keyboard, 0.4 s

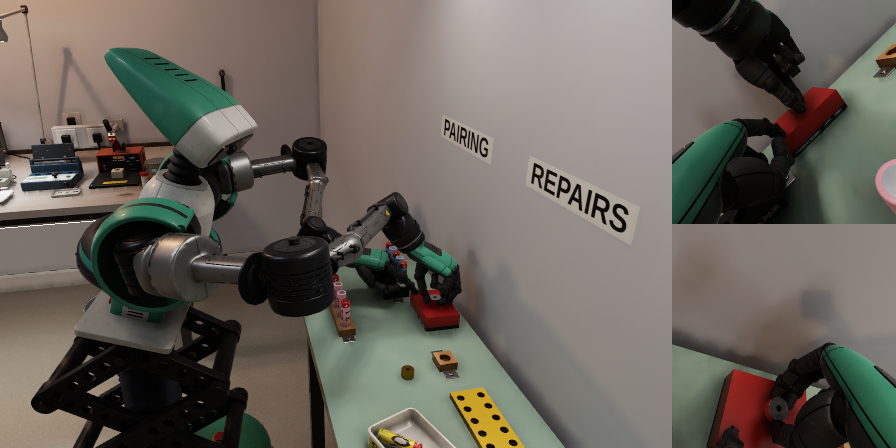R 203 554 917, 1 100 -2, 99 -1 -14, 15, tips 10 29 123, 24 60 125, 6 58 124, -10 40 57, -21 40 52. L 109 586 977, 39 92 -5, -91 40 12, 0, tips 33 -78 94, 28 -110 121, 5 -40 65, -10 -38 58, -22 -37 54. Base. Camera 1402, 0 39 92, 100 1 0

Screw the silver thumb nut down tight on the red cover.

R> d1 e7 x15 thumb 2 1 0 index -1 -1 0 middle 0 1 0 ring 0 1 -1 little 0 1 -1
